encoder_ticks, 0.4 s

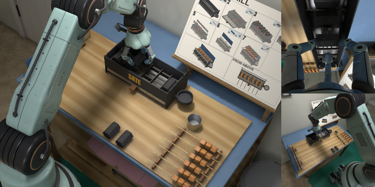R joints -7 40 87 -12 46 48, 558 42 133, 4 -12 -99, 84 -53 10, 50, tips 0 -37 146, 32 20 146, -21 12 143. Torso joints 281. Base. Camera -260 -525 1242, 49 34 -80, 58 -82 0
1964,2501,3032,1916,2567,2594,50,0,-37,146,32,20,146,-21,12,143,281,0,0,2048

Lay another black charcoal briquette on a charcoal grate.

1964,2509,3033,1915,2559,2596,35,0,-28,144,24,7,143,-21,12,143,282,0,0,2048
